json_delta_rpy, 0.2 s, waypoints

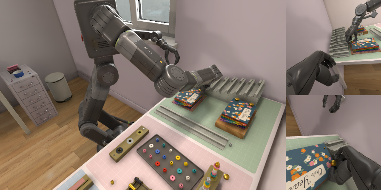R 487 -233 37, 2 4 -100, 44 90 5, 15, tips 17 26 107, 18 68 108, 7 44 74, -10 40 66, -22 39 59. L 433 55 112, -6 -37 -93, -80 58 -18, 31, tips 15 -24 124, 21 -70 125, 4 -69 125, -12 -70 122, -28 -72 109. Base. Camera -50 -902 644, 20 77 -60, 95 -30 -7

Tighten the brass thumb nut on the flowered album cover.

{"right": {"position": {"x": -0.4, "y": 1.6, "z": -0.2}, "rotation": {"roll": 0.1, "pitch": 0.0, "yaw": 25.5}, "thumb": {"thumb_x": -0.1, "thumb_y": 0.0, "thumb_z": 0.0}, "index": {"index_x": 0.0, "index_y": -0.3, "index_z": 0.3}, "middle": {"middle_x": 0.0, "middle_y": 0.0, "middle_z": -0.1}, "ring": {"ring_x": 0.0, "ring_y": 0.0, "ring_z": -0.4}, "little": {"little_x": 0.2, "little_y": 0.3, "little_z": 0.2}}, "left": {"position": {"x": -0.3, "y": 0.0, "z": 0.0}, "rotation": {"roll": -0.1, "pitch": 0.0, "yaw": 0.0}, "index": {"index_x": 0.0, "index_y": -0.4, "index_z": -0.3}, "middle": {"middle_x": 0.0, "middle_y": -0.4, "middle_z": 0.2}, "little": {"little_x": 0.1, "little_y": 0.1, "little_z": 0.0}}, "base": {"forward": 0.1, "left": -0.1, "turn_left": 0.0}}
